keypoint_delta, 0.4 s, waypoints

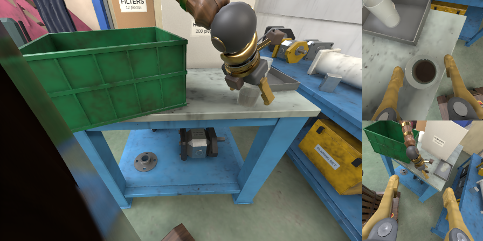R 265 -82 87, -37 54 75, 89 -2 46, 100. L 191 195 368, 50 77 40, 62 0 -78, 92. Camera 233, -1 63 78, 100 1 0

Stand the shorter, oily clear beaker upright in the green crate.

R500500500500500501501499500 L499501500475498534528498466
